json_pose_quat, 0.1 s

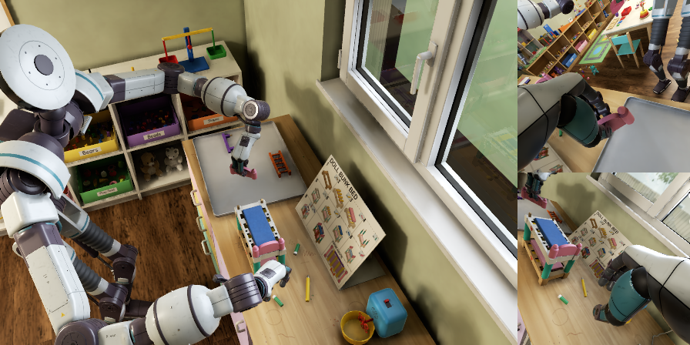R 777 -334 275, 8 13 -99, 56 81 15, 40, tips 22 28 153, 33 88 154, 9 88 154. L 625 264 188, -1 2 -100, 33 95 2, 6, tips 22 -43 152, 34 -69 155, 8 -68 155. Base. Camera 843 -1106 1564, -8 70 -71, 100 6 -5
{"right": {"position": [0.777, -0.334, 0.275], "rotation": [0.020, 0.298, 0.951, 0.074], "gripper": 0.040, "thumb": [0.022, 0.028, 0.153], "index": [0.033, 0.088, 0.154], "middle": [0.009, 0.088, 0.154]}, "left": {"position": [0.625, 0.264, 0.188], "rotation": [0.009, -0.165, -0.986, -0.011], "gripper": 0.006, "thumb": [0.022, -0.043, 0.152], "index": [0.034, -0.069, 0.155], "middle": [0.008, -0.068, 0.155]}, "base": [0.000, 0.000, 0.000]}

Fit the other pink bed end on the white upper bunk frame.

{"right": {"thumb": [0.021, 0.028, 0.153]}, "left": {"position": [0.638, 0.212, 0.210], "rotation": [0.005, -0.060, -0.998, -0.005], "gripper": 0.000, "thumb": [0.025, -0.075, 0.139], "index": [0.031, -0.053, 0.148], "middle": [0.007, -0.052, 0.146]}}
